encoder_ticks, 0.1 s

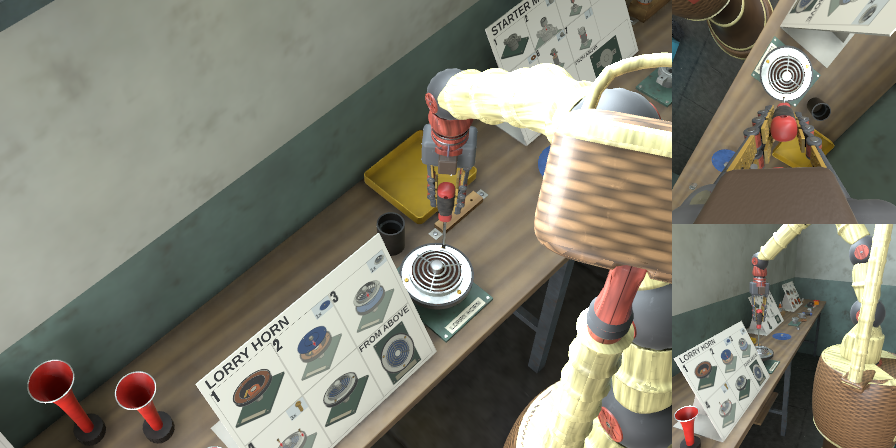R joints -7 12 16 102 0 49 -145, 561 68 248, 0 0 -100, 47 88 0, 30. Torso joints 258. Base. Camera -312 505 1552, 56 -14 -82, -34 -94 -7
1968,2186,2234,3210,2053,2609,397,30,258,0,0,2048

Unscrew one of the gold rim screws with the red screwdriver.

1966,2182,2236,3211,2048,2606,178,0,258,0,0,2048
